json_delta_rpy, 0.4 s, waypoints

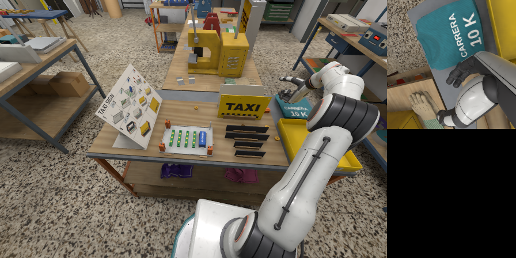R 880 -209 166, 77 54 -33, -14 -37 -92, 69, tips 21 18 177, 34 106 178, 9 109 178, -14 57 94, -31 55 85. Base. Head 11 51. Camera 17 170 709, 62 13 -78, 20 -98 0

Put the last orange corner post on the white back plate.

{"arm": {"position": {"x": -9.4, "y": 6.2, "z": -10.0}, "rotation": {"roll": -8.8, "pitch": -4.4, "yaw": 14.3}, "grip": 0.30, "thumb": {"thumb_x": 0.0, "thumb_y": 16.9, "thumb_z": 0.0}, "index": {"index_x": 0.0, "index_y": -12.4, "index_z": 0.1}, "middle": {"middle_x": 0.0, "middle_y": -13.0, "middle_z": 0.1}, "ring": {"ring_x": 0.0, "ring_y": 0.4, "ring_z": 0.3}, "little": {"little_x": 0.5, "little_y": 0.1, "little_z": 0.4}}, "base": {"forward": 0.0, "left": 0.5, "turn_left": 0.0}, "head": {"pan": -0.6, "tilt": 0.0}}
